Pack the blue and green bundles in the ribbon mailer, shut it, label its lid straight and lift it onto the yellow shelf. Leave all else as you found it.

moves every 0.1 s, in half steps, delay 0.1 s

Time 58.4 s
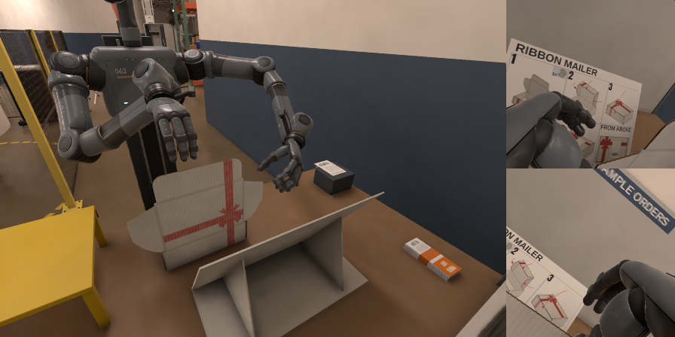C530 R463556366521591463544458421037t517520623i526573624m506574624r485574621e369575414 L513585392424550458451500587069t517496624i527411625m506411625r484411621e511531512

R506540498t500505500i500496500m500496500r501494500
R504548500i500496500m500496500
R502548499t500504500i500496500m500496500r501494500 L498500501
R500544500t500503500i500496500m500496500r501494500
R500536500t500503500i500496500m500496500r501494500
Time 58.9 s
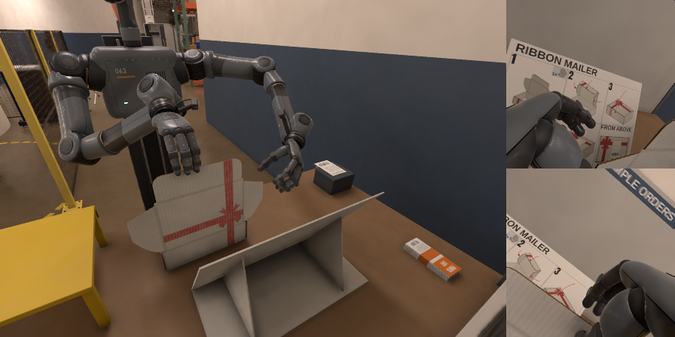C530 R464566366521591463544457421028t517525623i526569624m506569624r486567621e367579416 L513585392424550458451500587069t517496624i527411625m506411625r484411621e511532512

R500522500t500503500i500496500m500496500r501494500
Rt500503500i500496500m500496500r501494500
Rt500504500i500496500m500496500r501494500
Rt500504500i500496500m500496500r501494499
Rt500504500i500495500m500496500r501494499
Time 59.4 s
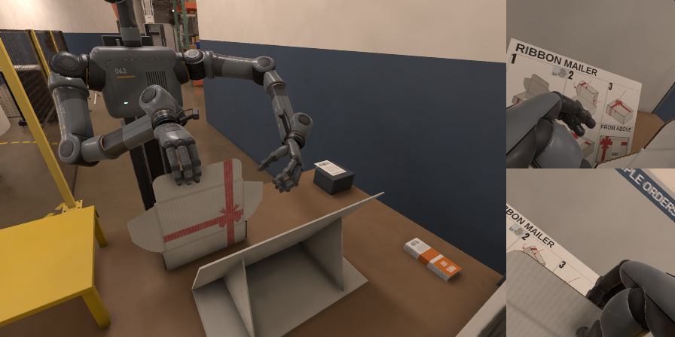C530 R464571365521590463544457421017t517529623i525563625m506563624r486558621e365581418 L513585392424550458451500587069t517496624i527411625m506411625r484411621e511532512

Rt500504500i500495500m500495500
Rt500504500i500495500m500495500r500497500
Rt500499500i500495500m500495500r500501500
Ri500495500m500495500
R498500501499500498500i500495500m500495500
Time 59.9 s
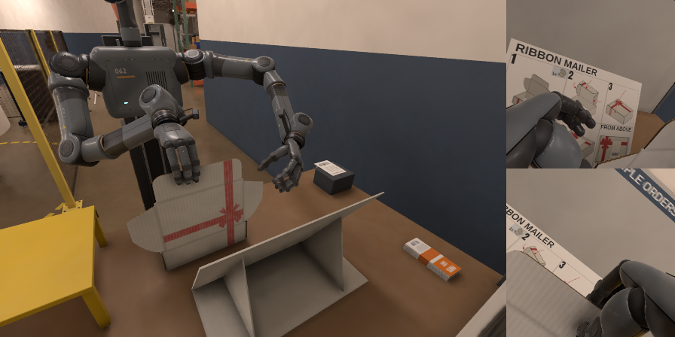C530 R464571366521590463544457421007t517533624i524556625m506556624r487553621e365581418 L513585392424550458451500587069t517496624i527411625m506411625r484411621e511532512

R491504513487500491500t501513497i500495498m500498499r500498499
R484508527474500486500t502525491i499489494m500496497r500497499
R480510532468500483500t504533485i499484491m500494495r500496498e444532517
R480512532468500483500t504529487m500492496r500495498e444528517
R481514529469500482500m500492496e446524520
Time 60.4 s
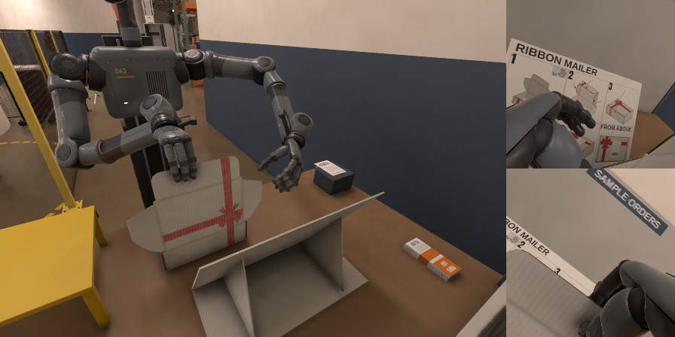C530 R462572370528581449540442429000t517537623i524552624m506553624r487554621e357586420 L513585392424550458451500587069t517496624i527411625m506411625r484411621e511532512

R482518528468502480500e449522521
R484520527466502481500
R486520523468500483500
R489520516468500483500
R491522513466500481500
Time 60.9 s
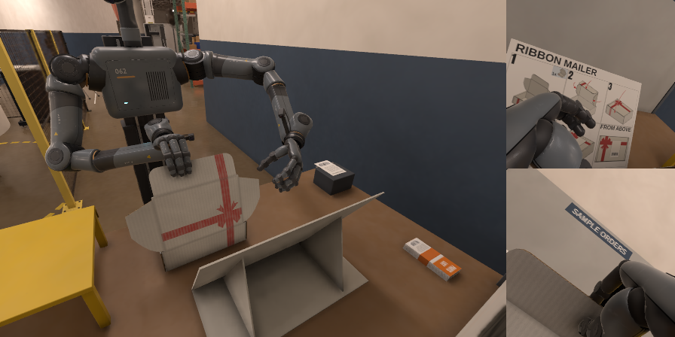C530 R458574377540557428528418450000t517538622i524552624m506553624r487554621e345591425 L513585392424550458451500587069t517496624i527411625m506411625r484411621e511532512

R493522512466500481500
R493524512468500480500
R494524509469500482500
R496524505468500483500
R499524503469500482500r501494497
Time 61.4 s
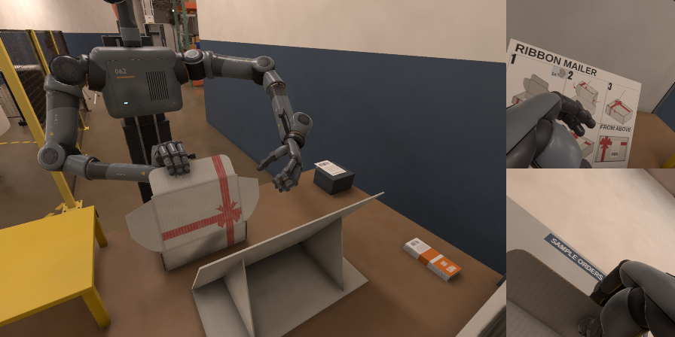C530 R456577381547525416512403478000t517538622i524552624m506553624r487554621e340591424 L513585392424550458451500587069t517496624i527411625m506411625r484411621e511532512

R498524501473500484500
R498524501478500488500
R498524501485500491500
R500528500492500495500
R502528499496500498500
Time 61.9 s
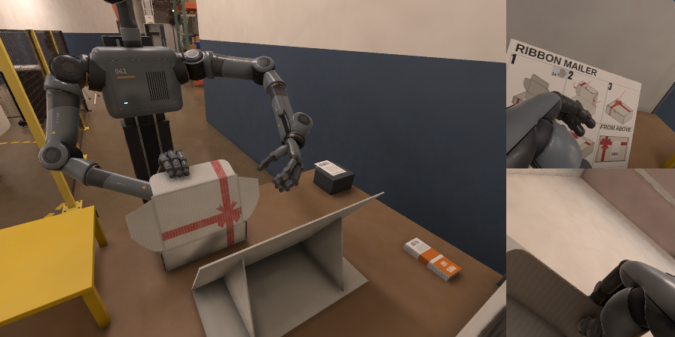C530 R455581383549499413499400501000t517539622i524552624m506553624r487554620e344589422 L513585392424550458451500587069t517496624i527411625m506411625r484411621e511532512

R504528495
R505526492
R506526491
R505526490
R507522488
